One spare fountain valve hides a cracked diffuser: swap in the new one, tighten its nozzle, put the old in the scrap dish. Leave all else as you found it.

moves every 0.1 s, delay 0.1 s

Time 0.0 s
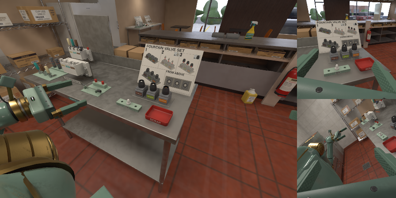C537 R576542288408507540539541583110e608586216 L439559342570506571569523431110e411606250 E540537

hold
B501502502
B505506509
B511511517
B516517526
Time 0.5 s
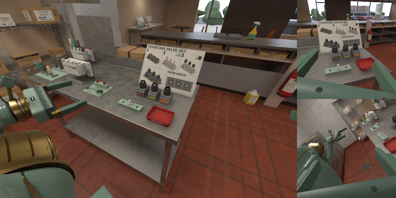C537 R576541289408506540539540583110e608586217 L439559342570506571569523431110e411606251 E540537

B520523533
B523527540
B526531545
B529534549
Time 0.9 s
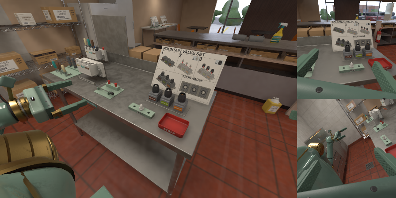C537 R576542289408507540539541583110e608586216 L439559342570506571569523431110e411606251 E540537

B530536552
B530536553
B530536552
B529534550
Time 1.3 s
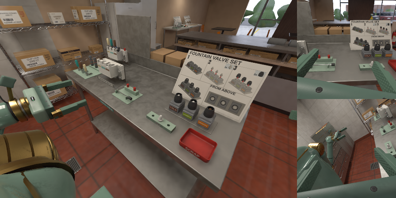C537 R576541288408507540539541583110e608586216 L439559342570506571569523431110e411606250 E540537

R500500500 L500500500 B527531546
B524527541
B520523534
B516518526
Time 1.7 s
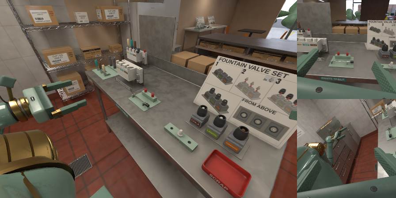C537 R576542288408507540539541583110e608586215 L439559342570507571569523431110e411606250 E540537

B511512517
B505506509
hold
hold
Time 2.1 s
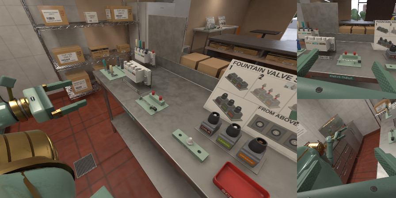C537 R576542288408507540539541583110e608586216 L439559342570506571569523431110e411606250 E540537

hold
hold
E496500
E478500
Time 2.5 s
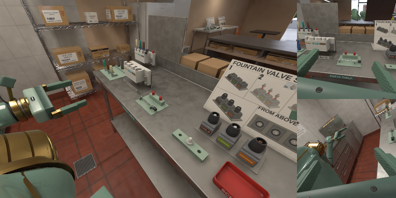C537 R576542289408507539539541583110e608586216 L439559341570506572569523431110e411606250 E539537

E447500
E413499
E385499
E372499
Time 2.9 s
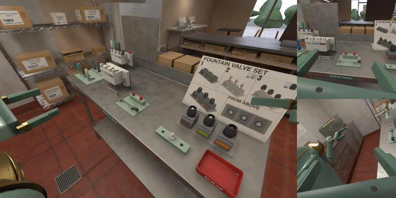C537 R555542308401507511513541590110e608586248 L409559318546506589586523454110e409606222 E522537

E376499
E397499
E431499
hold
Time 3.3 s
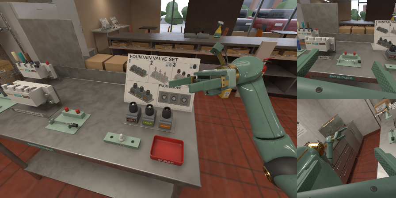C536 R514542323407507465470541586110e588586293 L379559267501506600597523498110e422606181 E496536

hold
hold
hold
hold
hold
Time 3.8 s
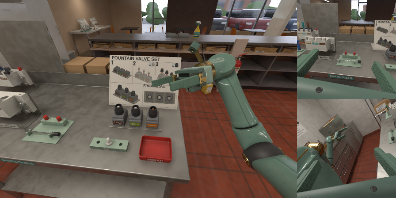C536 R509542324409507460466541585110e584586298 L377559260495506600597523503110e424606177 E493536

R500502502497501496500
R499505504492503492497
R499508506487504488500
R498511508484505484497
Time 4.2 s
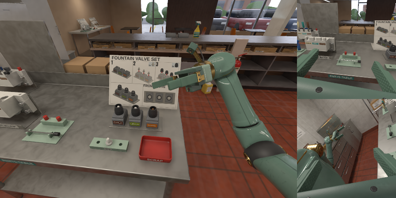C536 R509544325408512462474553581107e586585299 L377559260495506600597523503110e424606177 E493536

R498513510482507480500
R498514511480508478500
R499514510479508478500
R499514510479508478494
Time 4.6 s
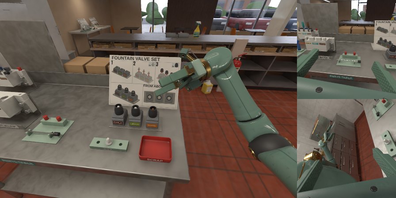C536 R508550330411530466502578563104e588578302 L377559260495506600597523503110e424606177 E493536

R499514510479508479500
R499514510480509479500
R499514511481513479500e496488507
R498514511483516479495
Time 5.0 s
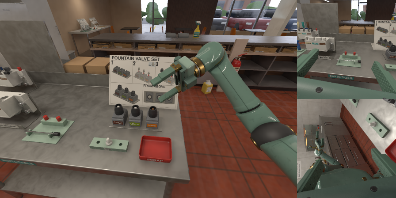C536 R507556334418546466535587534098e587571305 L377559260495506600597523503110e424606177 E493536

R498513511484516480500
R499514511484517480500
R500514511484517480500
R500513511484517480495
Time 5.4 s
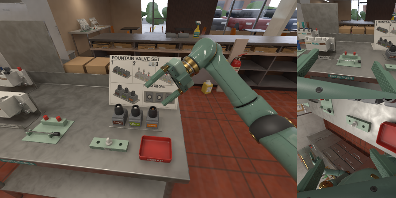C536 R507562339427562472565576501093e586566307 L377559260495506600597523503110e424606177 E493536

R499513510484518481500
R499513510484519481497
R500513511486521481500
R500512512489523482497
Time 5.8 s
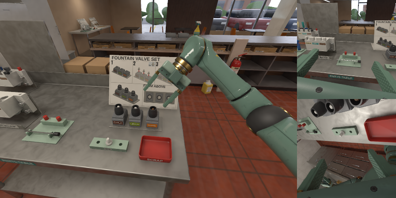C536 R506568344439575475578552466085e582561310 L377559260495506600597523503110e424606177 E493536

R500513512491524483500
R500513511491525483500
R500513511491525483500e487494504
R500512511491524483495e485493504
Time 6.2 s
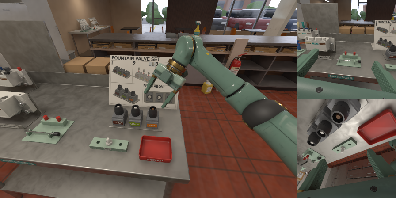C536 R506574349452586483569525432082e578558312 L377559260495506600597523503110e424606177 E493536

R500512511492524484500
R500512511493525484497
R500512511495527485500e488489504
R500511511498528486500e491489503
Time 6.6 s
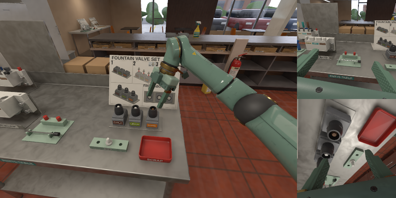C536 R506579354468594488542503409074e572554313 L377559260495506600597523503110e424606177 E493536

R501512512499528487500e492490502
R501512512500528487495e490489502
R501511512500528487500e487487502
R500510511500528487500e484488501
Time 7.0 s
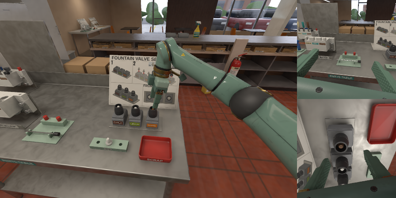C536 R506585359484599497502497400069e567549314 L377559260495506600597523503110e424606177 E493536

R500509510501525488500e483487501
R501508508501522490497e484488501
R501506506500517493500
R501503503500510496500
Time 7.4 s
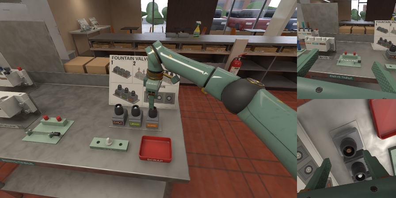C536 R506588363498600500469499405066e560545315 L377559260495506600597523503110e424606177 E493536

R501501501501505498500
R500500500
R500500500500500500500
hold
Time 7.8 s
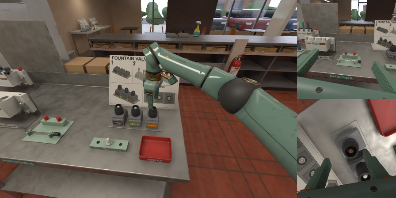C536 R506589363500600500465500406066e559545315 L377559260495506600597523503110e424606177 E493536

hold
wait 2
R499506495500500500503
R499513491500500500494
R500518492
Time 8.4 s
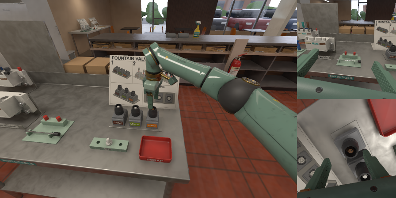C536 R506591362500600500465500406066e560547315 L377560260495506600597523503110e424606177 E493536

R501520496
R500521498
R500521499500500500496
R500517499
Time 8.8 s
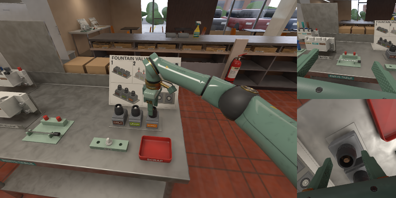C536 R506599360500600500465500406056e561552314 L377559260495506600597523503110e424606177 E493536

R500513499
hold
R500502500
hold
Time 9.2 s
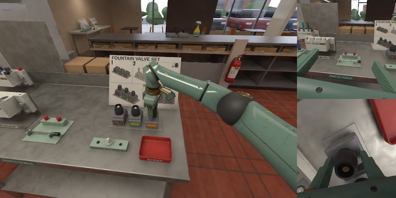C536 R506604360500600500465500406056e561555314 L377559260495506600597523503110e424606177 E493536

R500500500500500500460
R500499500500500500460
R500499500500500500460
R500499499500500500490
